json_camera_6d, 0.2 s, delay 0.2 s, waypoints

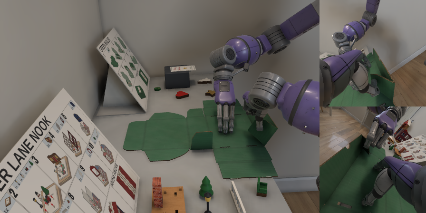R 228 51 1034, 6 92 39, -13 39 -91, 96, tips 15 -10 123, 21 106 124, 3 110 124, -13 107 122. L 294 43 938, 8 77 64, -5 64 -77, 27, tips 16 -18 106, 16 -76 108, 6 -44 74, -10 -40 66. Base. Camera 1273, -7 -91 -40
{"right": {"position": [0.228, 0.051, 1.034], "rotation": [0.990, -0.002, -0.142, -0.130, 0.394, -0.910], "gripper": 0.096, "thumb": [0.015, -0.010, 0.123], "index": [0.021, 0.106, 0.124], "middle": [0.003, 0.110, 0.124], "ring": [-0.013, 0.107, 0.122]}, "left": {"position": [0.294, 0.043, 0.938], "rotation": [0.995, -0.030, -0.091, -0.051, 0.642, -0.765], "gripper": 0.027, "thumb": [0.016, -0.018, 0.106], "index": [0.016, -0.076, 0.108], "middle": [0.006, -0.044, 0.074], "ring": [-0.010, -0.040, 0.066]}, "base": [0.000, 0.000, 0.000]}

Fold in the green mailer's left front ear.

{"right": {"position": [0.231, 0.060, 1.038], "rotation": [0.988, -0.010, -0.155, -0.138, 0.405, -0.904], "gripper": 0.096, "thumb": [0.017, -0.009, 0.123], "index": [0.021, 0.106, 0.124], "middle": [0.003, 0.108, 0.126], "ring": [-0.013, 0.107, 0.122]}, "left": {"position": [0.283, 0.046, 0.884], "rotation": [0.990, -0.109, 0.085, 0.135, 0.627, -0.767], "gripper": 0.027, "thumb": [0.016, -0.018, 0.106], "index": [0.016, -0.076, 0.107], "middle": [0.006, -0.044, 0.074], "ring": [-0.010, -0.040, 0.066]}, "base": [0.000, 0.000, 0.000]}
